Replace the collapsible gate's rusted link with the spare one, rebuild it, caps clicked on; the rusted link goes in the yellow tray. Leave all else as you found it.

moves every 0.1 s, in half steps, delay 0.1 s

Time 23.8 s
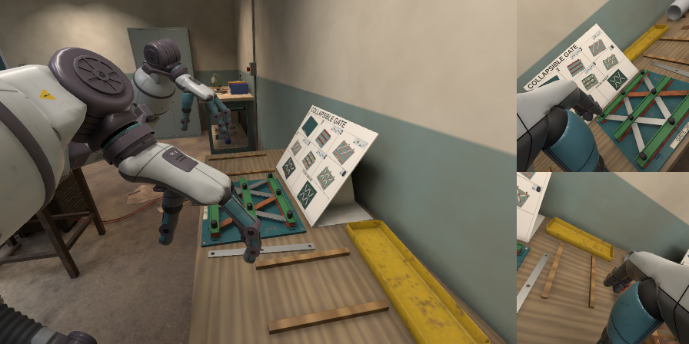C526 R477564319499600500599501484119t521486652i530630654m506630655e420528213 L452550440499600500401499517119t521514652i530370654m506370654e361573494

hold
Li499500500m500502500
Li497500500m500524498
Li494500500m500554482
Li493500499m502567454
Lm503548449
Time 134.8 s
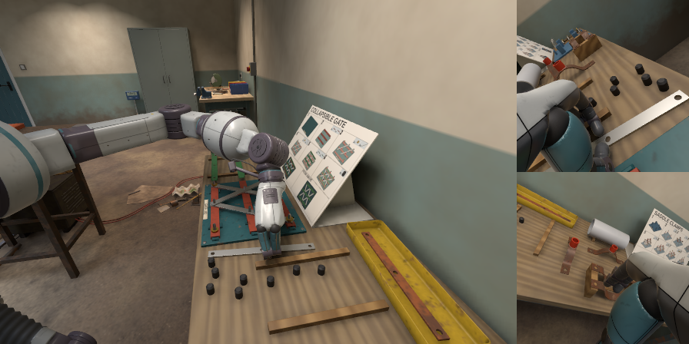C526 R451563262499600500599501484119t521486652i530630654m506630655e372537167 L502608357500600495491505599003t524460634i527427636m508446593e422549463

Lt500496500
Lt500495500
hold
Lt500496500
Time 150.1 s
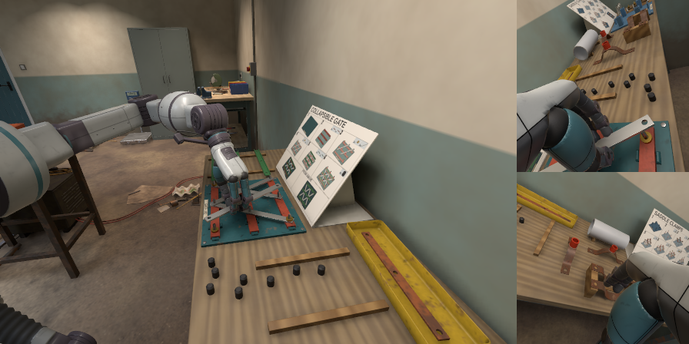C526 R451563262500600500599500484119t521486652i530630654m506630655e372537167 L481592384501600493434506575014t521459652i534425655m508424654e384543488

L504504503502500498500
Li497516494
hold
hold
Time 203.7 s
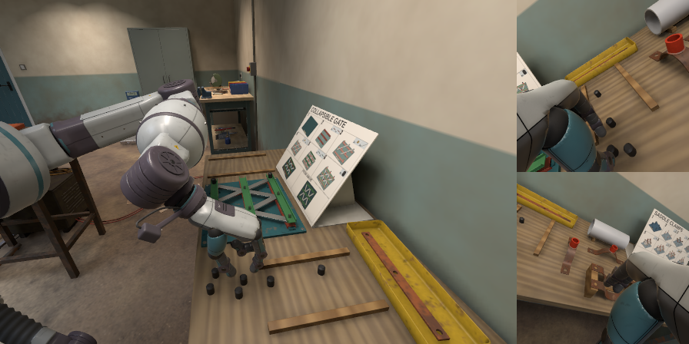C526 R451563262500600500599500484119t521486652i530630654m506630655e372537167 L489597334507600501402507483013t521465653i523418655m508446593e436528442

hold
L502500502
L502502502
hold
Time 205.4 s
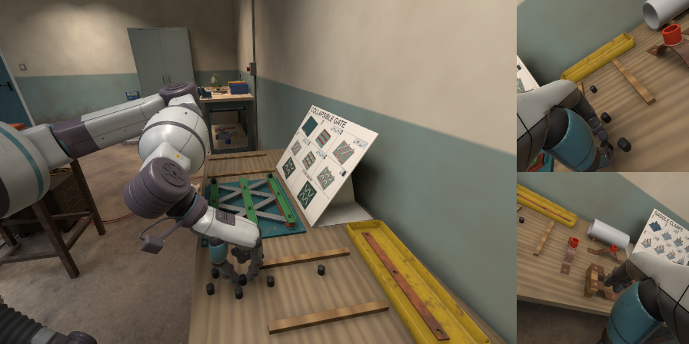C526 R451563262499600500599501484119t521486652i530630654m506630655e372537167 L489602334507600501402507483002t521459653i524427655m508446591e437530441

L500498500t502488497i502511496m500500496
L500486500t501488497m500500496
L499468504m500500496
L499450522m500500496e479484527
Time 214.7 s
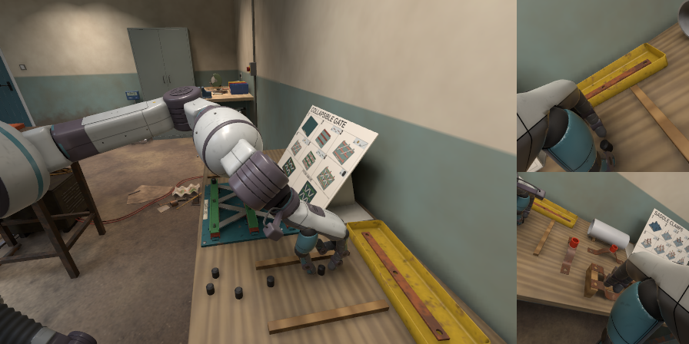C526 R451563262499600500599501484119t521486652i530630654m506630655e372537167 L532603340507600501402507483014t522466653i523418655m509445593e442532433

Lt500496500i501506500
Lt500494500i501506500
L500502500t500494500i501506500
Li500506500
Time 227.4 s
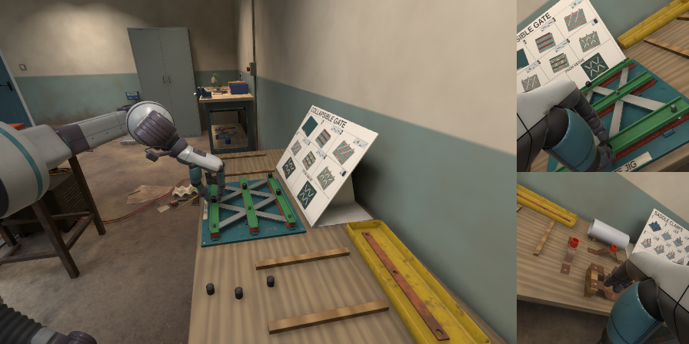C526 R451563262500600500599500484119t521486652i530630654m506630655e372537167 L462595403507600501402507483001t521458652i524428655m509444579e368552494

L500506500t500501500i500501500
L500502500i500499500
L500496500
L498484500t501500500i500499500
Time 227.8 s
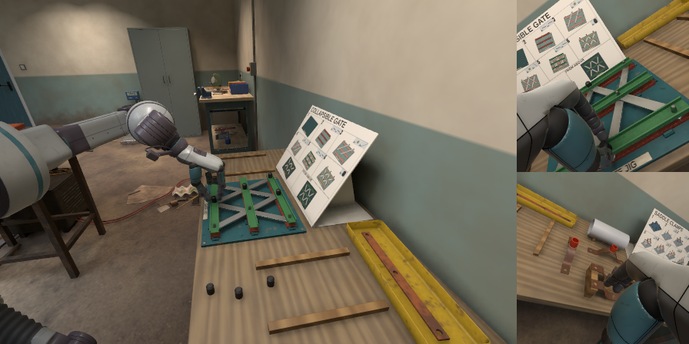C526 R451563262499600500599501484119t521486652i530630654m506630655e372537167 L462595403507600501402507483004t521460653i524426655m509444579e368552494

L501472496t500501500
L513470478t500505500i499495500m500500501
L526478454t500507500i499492499m500499504
L543488428m500500506e596450463
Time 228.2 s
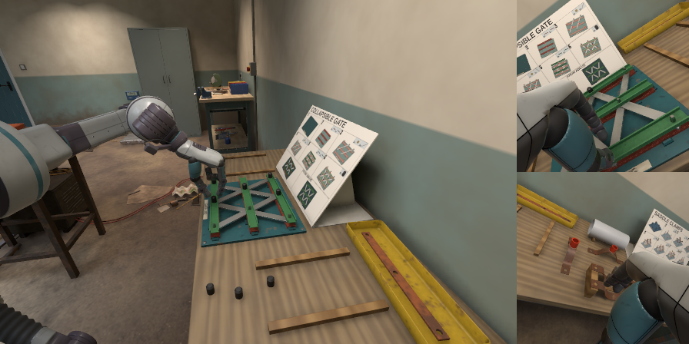C526 R451563262500600500599500484119t521486652i530630654m506630655e372537167 L464589398507600501402507483010t521464653i524422655m509444580e375547492

L557496408t500502501m500504507e618444446
L561500397m500502508e626448433
L561498395m499499505
L559500395m499498505
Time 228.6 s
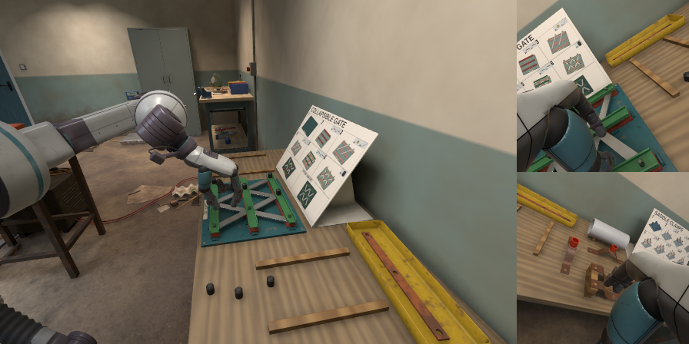C526 R451563262499600500599501484119t521486652i530630654m506630655e372536167 L477588377506600501402506483013t521466654i523418654m509446590e401535478

L559500397m500500503
L559500397m500500502e595468411
L561500397m500500501e589480410
L561502397e582480405
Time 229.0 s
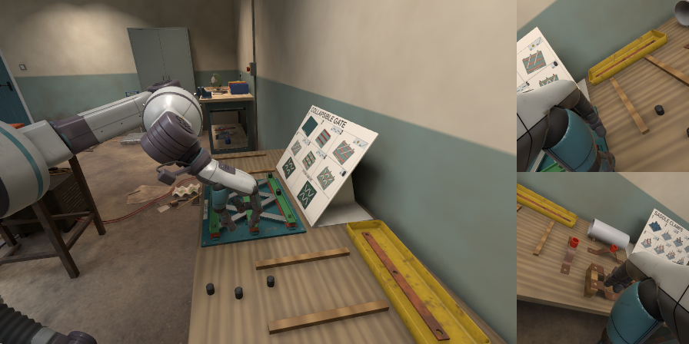C526 R451563262499600500599501484119t521486652i530630654m506630655e372537167 L491589354506600502402506483014t521466654i523418654m508446592e423528458

L559504399e574484404
L551520411e562496415
L541536428e549508429
L527538458e529512460
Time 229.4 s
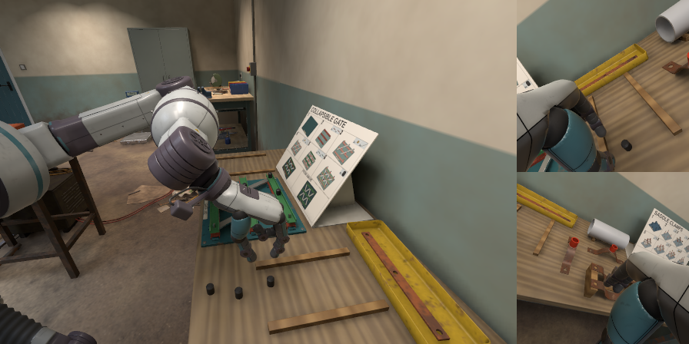C526 R451563261499600500599501484119t521486652i530630654m506630655e372537167 L503594333506600502402506483014t521466654i523418654m508446593e437526439

L512532484e514518484
L502518500e502510502
Le499502504
L500500502
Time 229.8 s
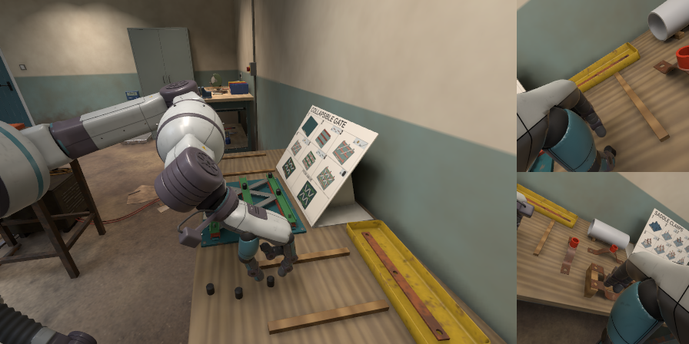C526 R451563262500600500599500484119t521486652i530630654m506630655e372536167 L503597332507600501402507483014t521466654i523418654m508446593e439528437

hold
hold
hold
hold
L500498502
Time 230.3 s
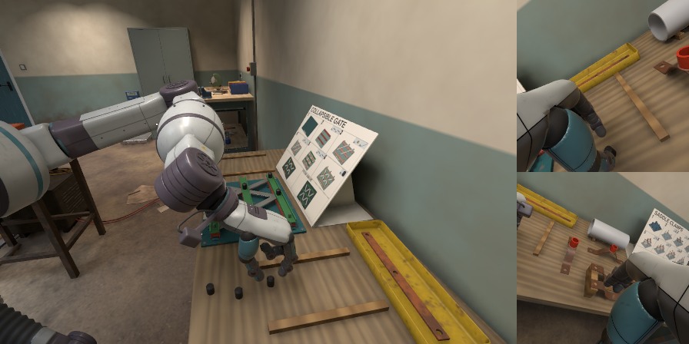C526 R451563262499600500599501484119t521486652i530630654m506630655e372536167 L503597332507600501402507483014t521466654i523418654m508446593e439528437

hold
hold
hold
L498518502t500495499i500502500
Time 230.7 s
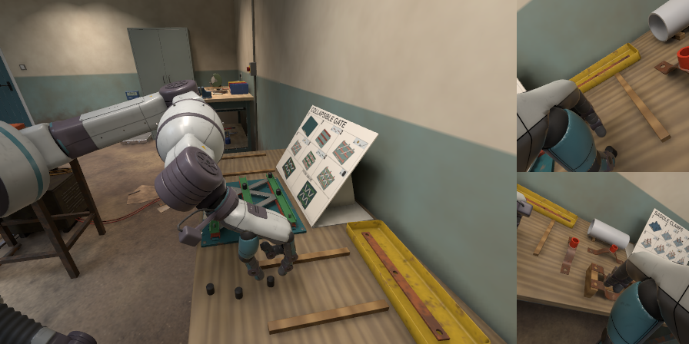C526 R451563262499600500599501484119t521486652i530630654m506630655e372536167 L504597332507600501402507483014t521466654i523418654m508446593e439528437

L497534504t500493499i500503500
L499530504t500494500
L500512500t500496500i500503500
Lt500497500i500503500
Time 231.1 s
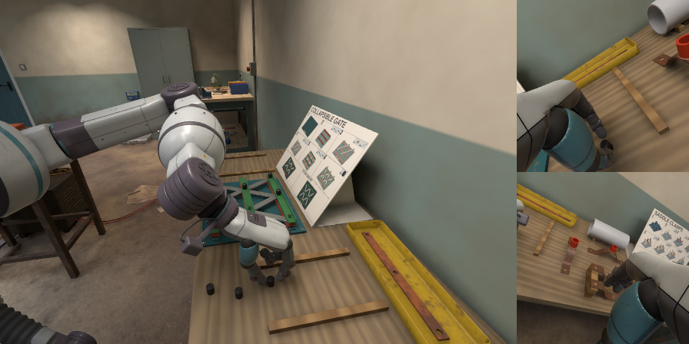C526 R451563262499600500599501484119t521486652i530630654m506630655e372536167 L503603333507600501402507483005t521459653i523421655m508446593e439530437

Lt500496500i500504500
Lt500496500i500504500
Lt500501500i500499500
Lt501497499i501503499m500500499
Lt501492497i501508497m500500496
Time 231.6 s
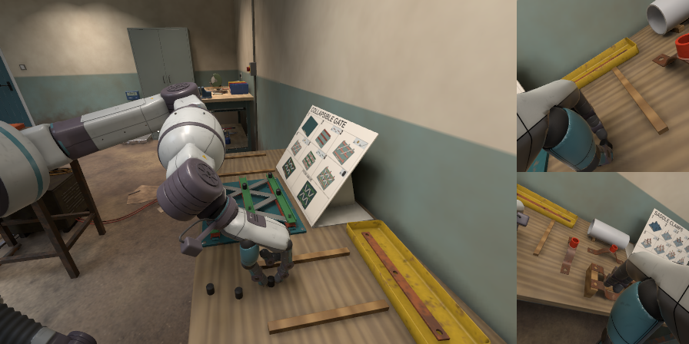C526 R451563262499600500599500484119t521486652i530630654m506630655e372536167 L503602333507600501402507483003t521458653i524423655m508445593e439530437

Lt501489496i501511497
L500498500m500500496
L500484502t501490497m500500496
L503466506m500500496e493492509
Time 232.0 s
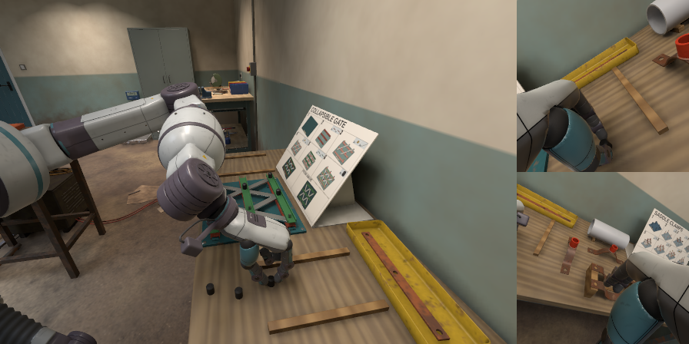C526 R451563262499600500599501484119t521486652i530630654m506630655e372536167 L503602333507600501402507483000t521456652i524425654m508445588e439529437

L507448523m500500496
L514440549m500500496
L527452583
L537476610m500500496e448512577
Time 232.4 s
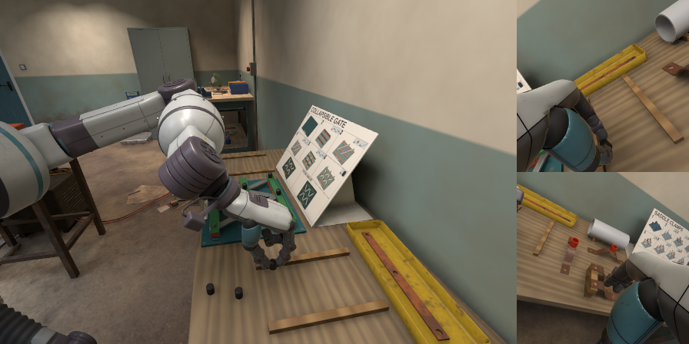C526 R451563262500600500599500484119t521486652i530630654m506630655e372537167 L506591340507600501402507483000t521456652i524425654m509445583e433526445

L540494622e444524580
L540500622e445524572
L537500614m500499498e448522563
L533500601e454522552
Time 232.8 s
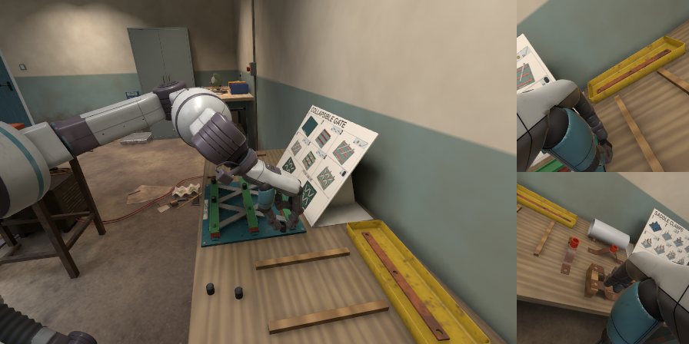C526 R451563262500600500599500484119t521486652i530630654m506630655e372536167 L515589369506600501402506483001t521456652i524425654m509445579e421531461

L526504575e466516537
L516508546
L507506521
L501504506
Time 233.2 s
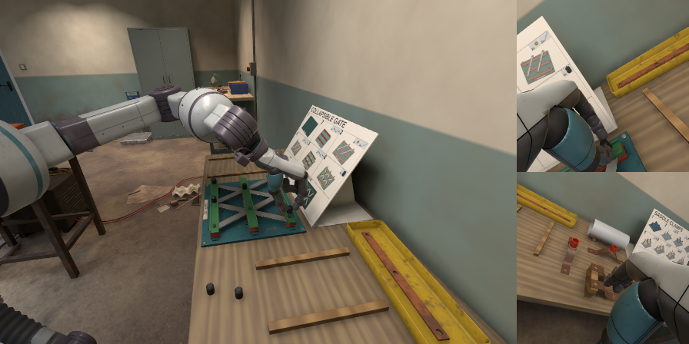C526 R451563262500600500599500484119t521486652i530630654m506630655e372536167 L519590381506600501402506483001t521456652i524425654m509444578e416533466

L500500500
hold
hold
L498504498500500498500
L496508499
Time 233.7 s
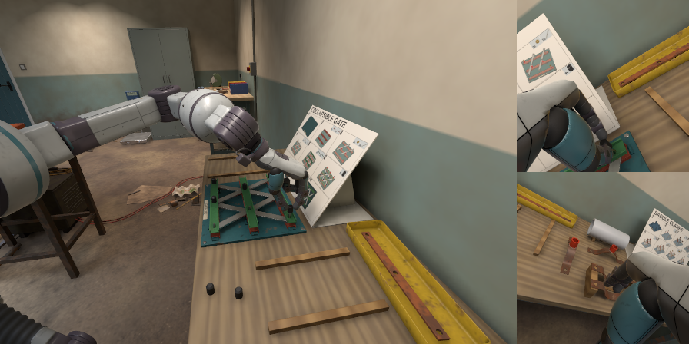C526 R451563262499600500599501484119t521486652i530630654m506630655e372536167 L519591381507600501402507483001t521456652i524425654m509444578e416534467

L496508499
L498506500
L500506500
L500506500
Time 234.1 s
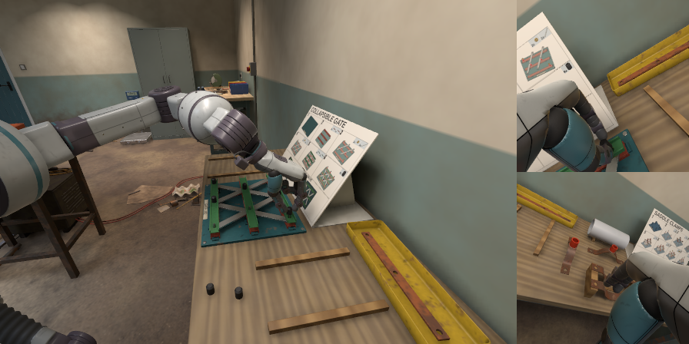C526 R451563262499600500599501484119t521486652i530630654m506630655e372536167 L518592381507600501402508483001t521456652i524425654m509444578e415534467

L500506500
L500506500
hold
hold
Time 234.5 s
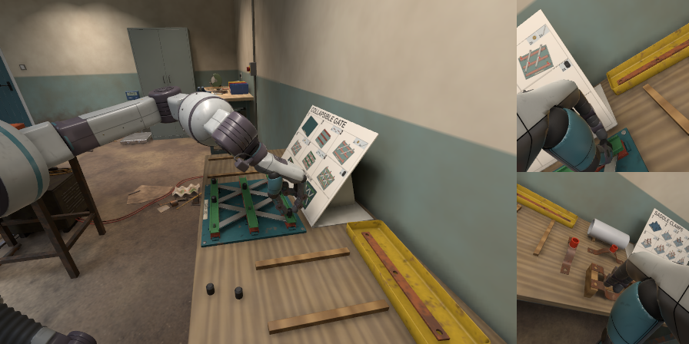C526 R451563262499600500599501484119t521486652i530630654m506630655e372536167 L518593381508600501402508483001t521456652i524425654m509444578e416534467

hold
hold
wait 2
L498500498
hold
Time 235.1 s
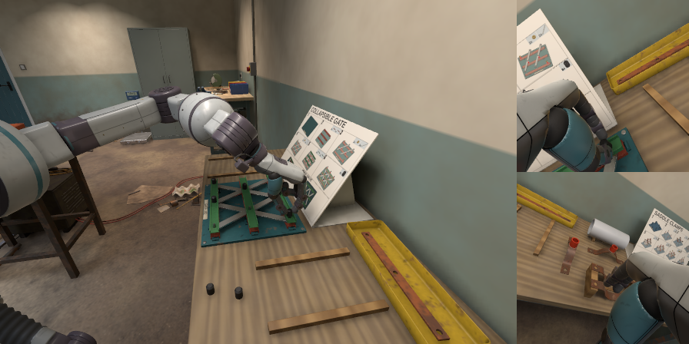C526 R451563262499600500599501484119t521486652i530630654m506630655e372536167 L518593381508600501402508483001t521456652i524425654m509444578e416534467

L500500500
hold
hold
hold
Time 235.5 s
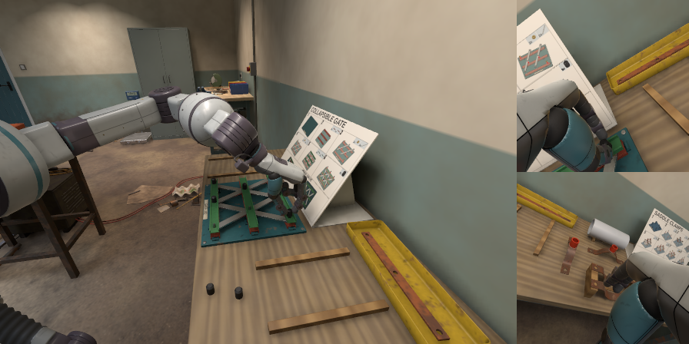C526 R451563262499600500599501484119t521486652i530630654m506630655e372536167 L518593381508600501402508483001t521455652i524425654m509444578e416534467

hold
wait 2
L500506500t503486496i503515495m500500501
L500512500500500502500t503483494i503518493
L498514500t503482494i503519493
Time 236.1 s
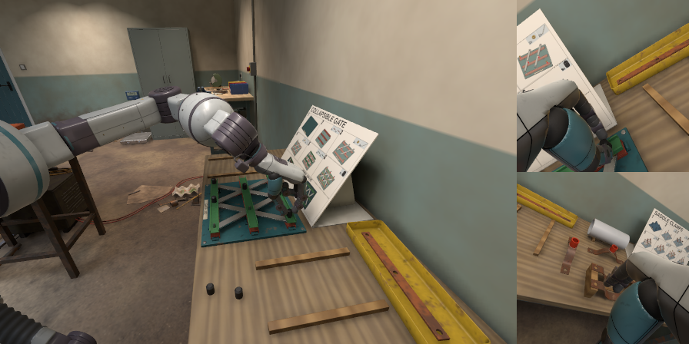C526 R451563262499600500599501484119t521486652i530630654m506630655e372536167 L518594381507600501402507483000t521455652i524425654m509444579e416535467

L498512500
L498514500m500500499
L500516500
hold
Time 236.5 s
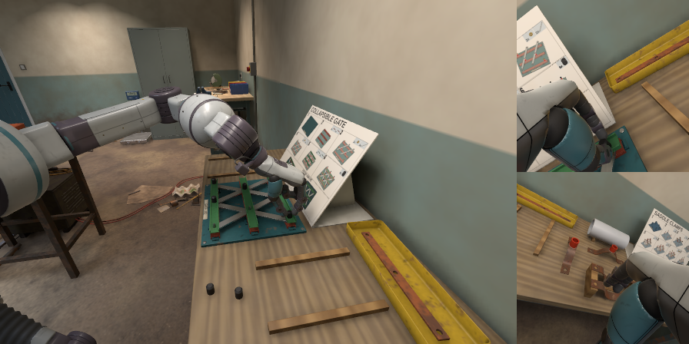C526 R451563262500600500599500484119t521486652i530630654m506630655e372536167 L518595381507600501402507483000t521455652i524425654m509444579e416535467

hold
L498510502t502487496i502514496
L498504502t501496499i501505499
L498502500t500501500i500500499
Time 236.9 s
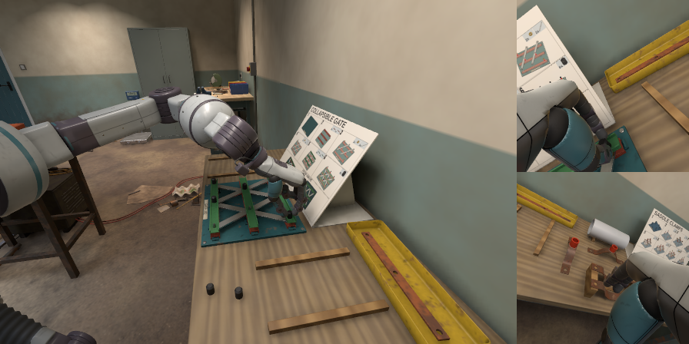C526 R451563262500600500599500484119t521486652i530630654m506630655e372536167 L518595381507600501402507483000t521455652i524424654m509444578e416535467

L498496500i500500499
L500484500t500501500
L498472498t500501500i500501500
L482470482t500503500i500498500
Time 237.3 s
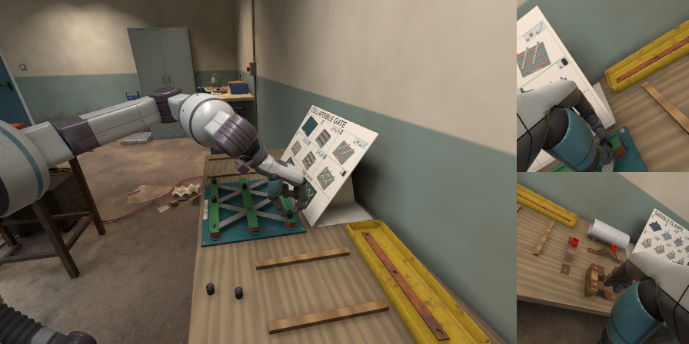C526 R451563262499600500599501484119t521486652i530630654m506630655e372536167 L518593381507600501402507483002t521456652i524423654m509444578e416533467

L463476461t500508501i499495501m500501506
L443484435t500508501m500501505e514488484
L429494419m500501510e521492479
L422500411m500500506
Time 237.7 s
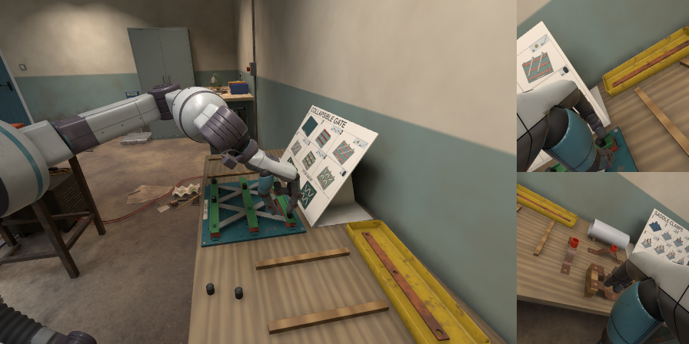C526 R451563262499600500599501484119t521486652i530630654m506630655e372536167 L508589371507600501402507483011t521463653i523419655m509445583e418531464

L420500410t501502500m500499505
L419502408m500500503e538480455
L419502408m500500503e542480448
L420502410e545480440
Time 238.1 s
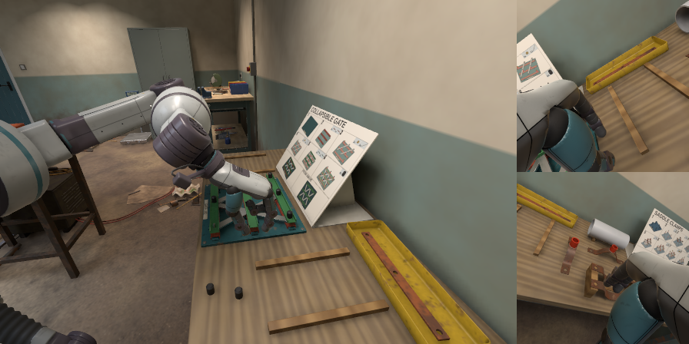C526 R451563262499600500599501484119t521486652i530630654m506630655e372536167 L491588351508600501402508483013t521466653i523418655m509445590e426526454

L422504411m500500502
L431520420m500500502
L443534435
L465540460e529512462
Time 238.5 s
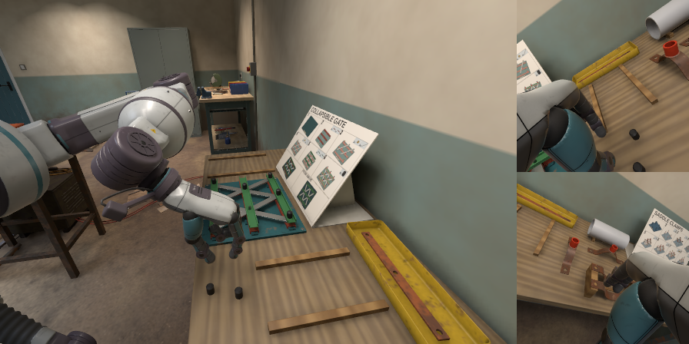C526 R451563262499600500599501484119t521486652i530630654m506630655e372536167 L475591333508600501402508483014t522466653i523418655m509446592e435522440

L486536484
L496520497
L498506500
hold
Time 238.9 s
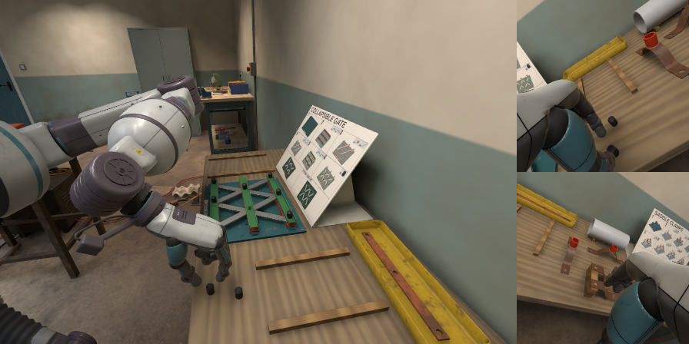C526 R451563262499600500599501484119t521486652i530630654m506630655e372536167 L472597329507600501402507483014t522466653i523418655m509446593e437525438

hold
L502518500t500498500i500501500
L502532498t500495500i501504500
L502528498
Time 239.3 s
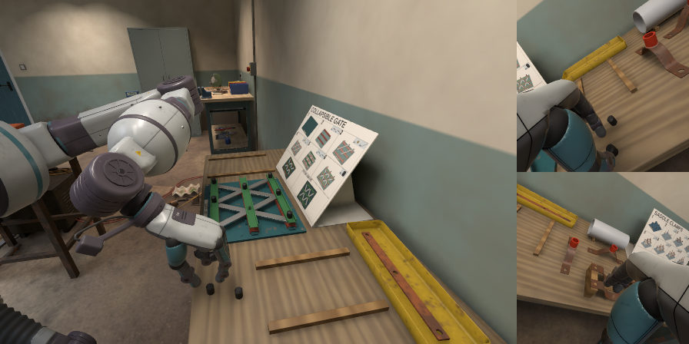C526 R451563262500600500599500484119t521486652i530630654m506630655e372536167 L472600329507600501402507483012t522465653i523419655m509446593e438526437

Lt500495500i501504500
L500502500t500496500i500504500
Lt500496500i500504500
Lt500496500i500504500
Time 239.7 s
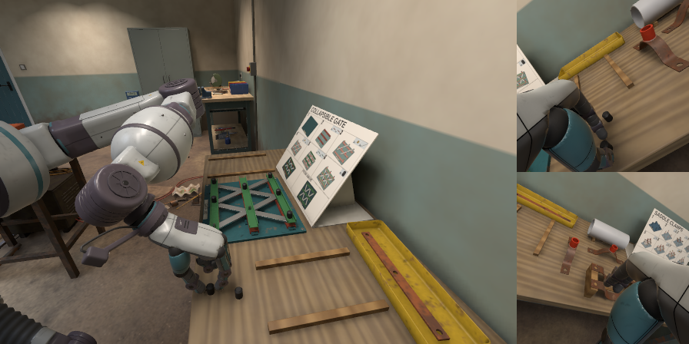C526 R451563262499600500599500484119t521486652i530630654m506630655e372536167 L472602329507600501402507483004t522459653i524424655m509446593e438527437

Lt499500500i500501500
Lt500496499i501504499m500500499
Lt500491497i501508497m500501496
Lt501488496i502511496
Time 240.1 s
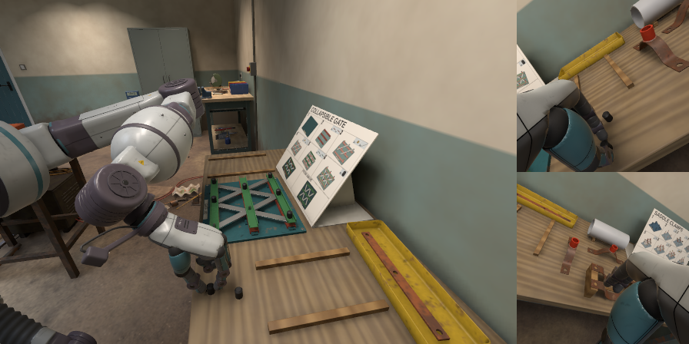C526 R451563262499600500599501484119t521486652i530630654m506630655e372536167 L472602329507600501402507483002t521458653i524426655m509446592e438527437

L500498500m500500496
L500488500t502489497i502511497m500500496
L498472502m500500496
L498452516m500500496e481482527
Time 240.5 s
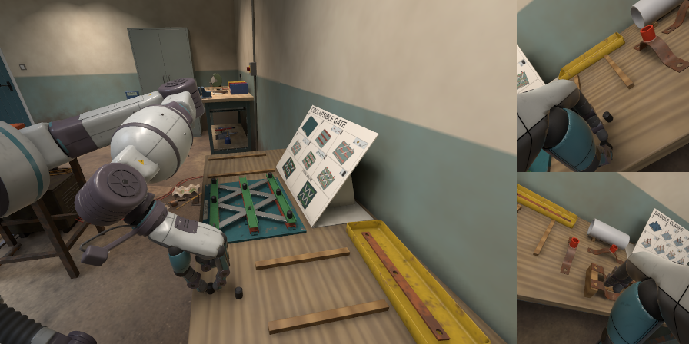C526 R451563262499600500599501484119t521486652i530630654m506630655e372536167 L472600329507600501402507483000t521456653i524426655m509446587e438525437

L497440537m500500496e468484547
L493452571e447492575
L489470600m500500496e428510600
L487488615
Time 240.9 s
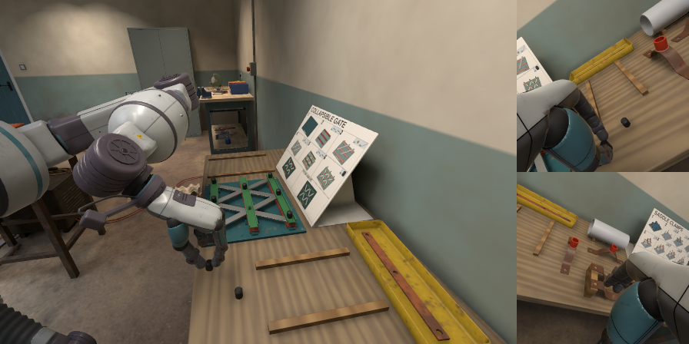C526 R451563261499600500599501484119t521486652i530630654m506630655e372536167 L471590340507600501402507483000t521456653i524426655m509446582e427524453

L489496616
L490500606m500498498
L490502592e417538577
L492508566e439536556
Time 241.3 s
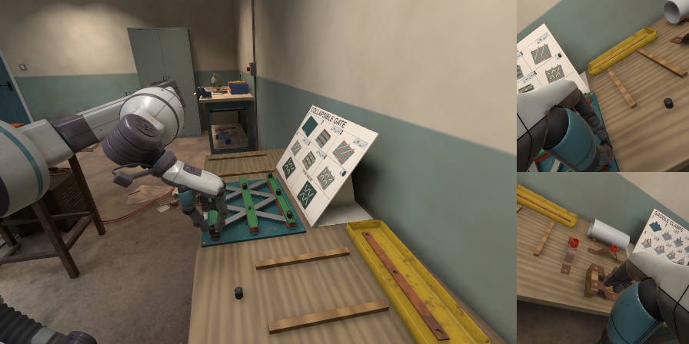C526 R451563262500600500599500484119t521486652i530630654m506630655e372536167 L468589364507600501402507483000t521456653i524426655m509445579e407531473

L497510541
L500506518
hold
hold
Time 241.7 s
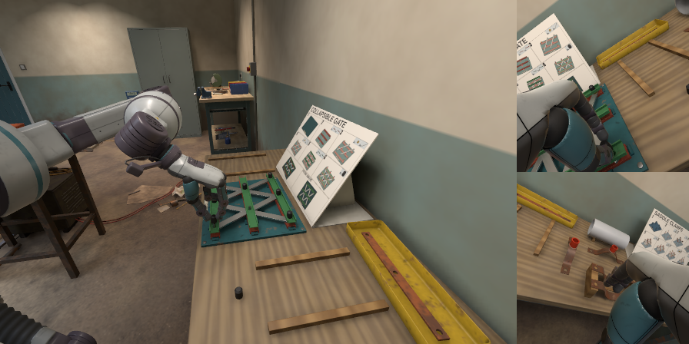C526 R451563262499600500599501484119t521486652i530630654m506630655e372536167 L467590372507600501402507483001t521456653i524426655m509444578e402534477

hold
hold
L500506500
L498510500
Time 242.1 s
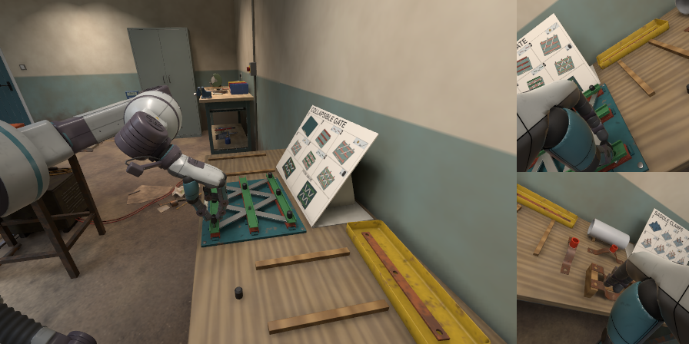C526 R451563262499600500599501484119t521486652i530630654m506630655e372536167 L467590372507600501402507483001t521456653i524426655m509444578e402534477

L498510498t503490497
L500506498
L500504500
L500504500
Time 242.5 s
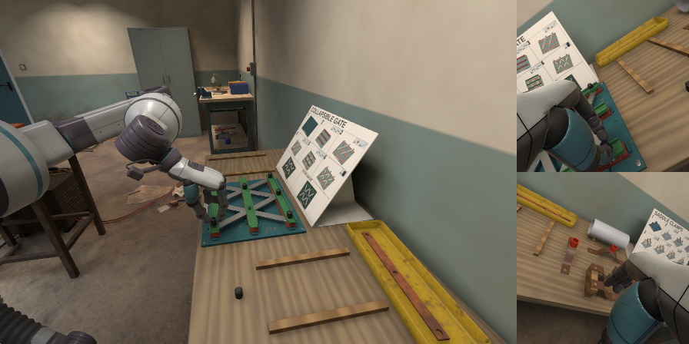C526 R451563262499600500599501484119t521486652i530630654m506630655e372536167 L467592372507600501402507483001t522456653i524426655m509444578e402535477

L500506500
L500506500
L500504500
hold
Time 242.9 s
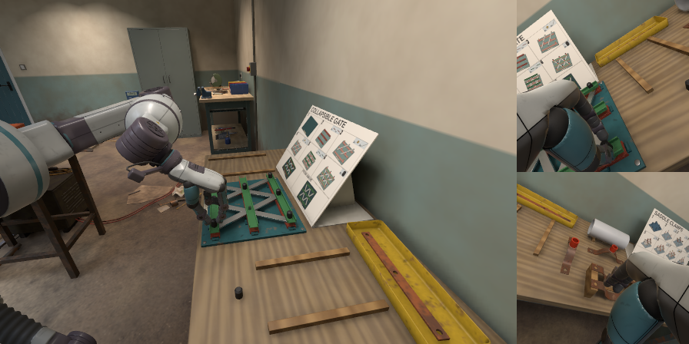C526 R451563262499600500599501484119t521486652i530630654m506630655e372536167 L467593372507600501402507483001t522456653i524426655m509444578e402535477

hold
L500506500
L500514500t503484495i502516494m500500501
L500516500t503481494i503519493
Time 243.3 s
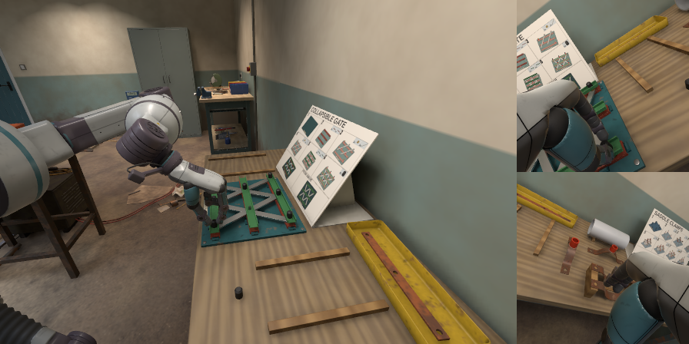C526 R451563262500600500599500484119t521486652i530630654m506630655e372536167 L467594372507600501402507483001t522456653i524426655m509444579e402535477

L500516500i503520493
L500518502
L500518502m500500499
L500518502
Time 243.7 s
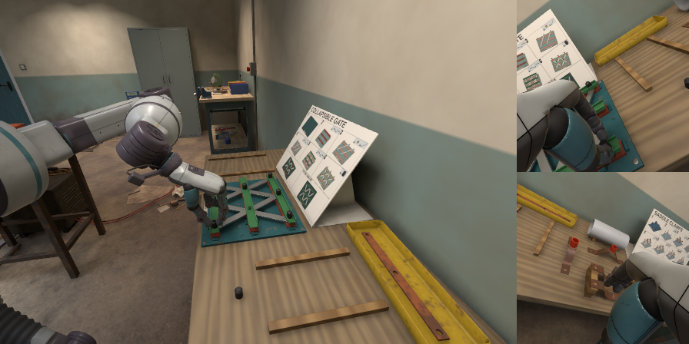C526 R451563262500600500599500484119t521486652i530630654m506630655e372536167 L467595371507600501402507483000t522456653i524427655m509444579e402536477

hold
hold
L500512502t502490497i502510497
L500508502t500499500i500501500
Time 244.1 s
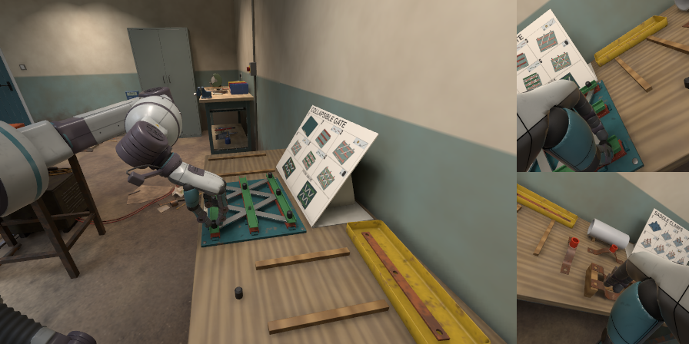C526 R451563262500600500599500484119t521486652i530630654m506630655e372536167 L467595371507600501402507483001t522456653i524426655m509444578e402536477

L502504502t500501500i500499500
L502496502
L500482502t500501500i500499500
L501470496
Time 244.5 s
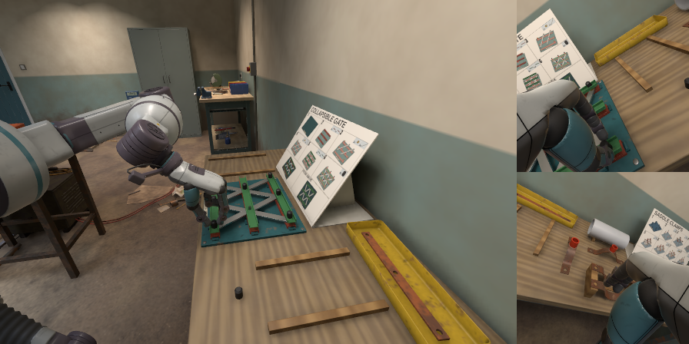C526 R451563262499600500599501484119t521486652i530630654m506630655e372536167 L467593372507600501402507483004t522459653i524425655m509444578e402535477

L514472468t500504500i499495500m500500501e535482471
L528482436t500507500i499494500m500500502
L542492406m500502509
L550496387t500504500m500504508e601460396
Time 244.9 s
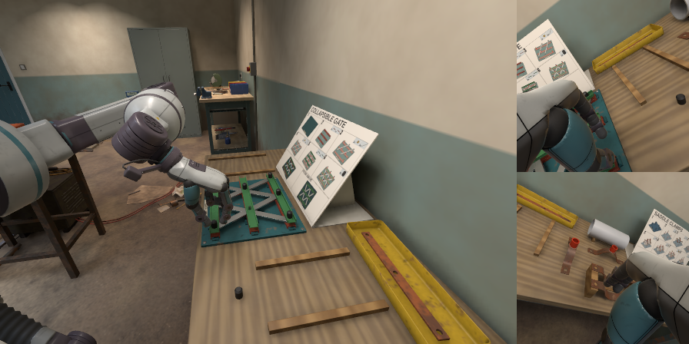C526 R451563262499600500599500484119t521486652i530630654m506630655e372536167 L473589359506600501402507483012t522464653i523419655m509445582e414528466

L551500378i500499500m500501508e600470388
L551504380m500499505e590478385
L546516391m499498505e575488395
L540532406m500500503e561504411
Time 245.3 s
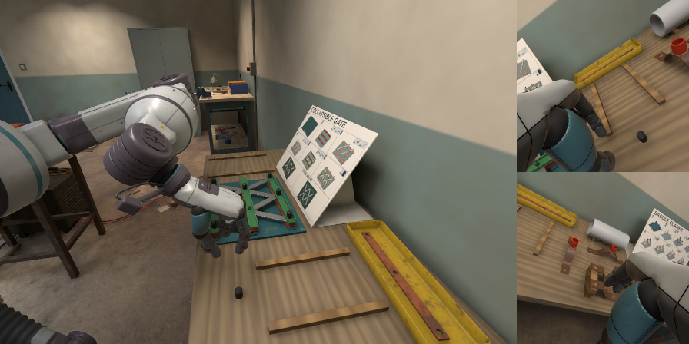C526 R451563262499600500599501484119t521486652i530630654m506630655e372536167 L484590334506600502402506483013t522465653i523418655m509446591e434523442

L527540442m500500502
L511538476m500500501
L503522496
hold
